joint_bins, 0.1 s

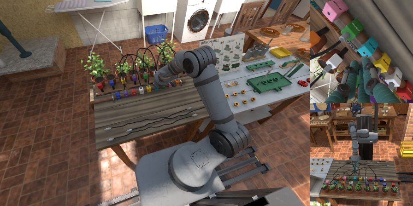R joints 77 -89 46 99 -104 8 17, 658 -68 108, 60 1 -80, -80 -4 -60, 11. Torso joints 765. Base. Head -17 54. Camera 8 146 790, 56 -17 -81, -29 -96 0

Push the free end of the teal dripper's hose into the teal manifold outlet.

127 130 128 127 128 127 127 0 128 128 128 128 128 128
